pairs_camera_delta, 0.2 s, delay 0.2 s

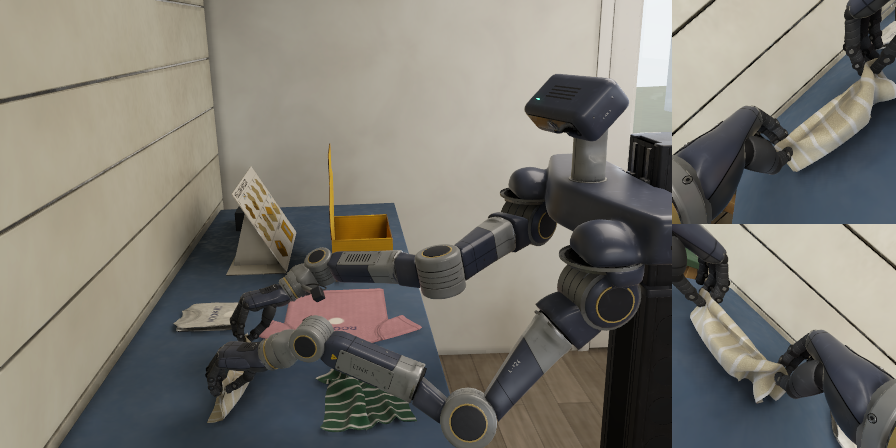R -204 256 1454, -38 92 13, -87 -31 -38, 0, tips 16 40 123, 21 55 125, 4 54 125, -12 49 122, -28 51 109. L -214 320 1277, -38 83 40, 87 47 -16, 1, tips 16 -42 122, 21 -58 125, 4 -58 125, -13 -54 122, -28 -55 109. Base. Camera 728, -4 -96 -29

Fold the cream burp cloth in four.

R: position x=+30 y=+26 z=+7 rotation rx=-0.3 ry=+0.0 rz=+1.8 thumb thumb_x=+1 thumb_y=+8 thumb_z=-3 index index_x=-1 index_y=-8 index_z=-3 middle middle_x=+0 middle_y=-2 middle_z=-1 ring ring_x=+0 ring_y=+0 ring_z=+0 little little_x=+0 little_y=+0 little_z=+0 | L: position x=+28 y=+22 z=+6 rotation rx=+0.6 ry=-0.5 rz=+1.4 grip=-1 thumb thumb_x=+0 thumb_y=-5 thumb_z=-2 index index_x=+0 index_y=+5 index_z=-1 middle middle_x=+0 middle_y=+2 middle_z=-1 ring ring_x=+0 ring_y=-1 ring_z=+0 little little_x=+0 little_y=-1 little_z=+0 | base forward=+0 left=+0 turn_left=+0.0
